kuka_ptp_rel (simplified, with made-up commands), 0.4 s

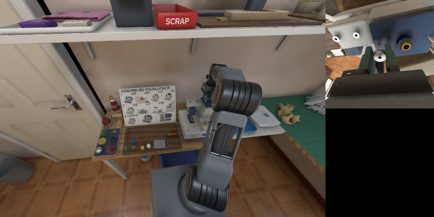R joints 25 28 83 0 69 -23, 518 -214 273, 0 -1 -100, -3 -100 1, 24. Torso joints 521. Base. Camera 19 155 749, 68 -10 -73, -14 -99 0

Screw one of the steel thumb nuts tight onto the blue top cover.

PTP_REL {A1 0.00, A2 0.32, A3 0.77, A4 0.00, A5 -1.11, A6 0.01}
GRIP(0.4)
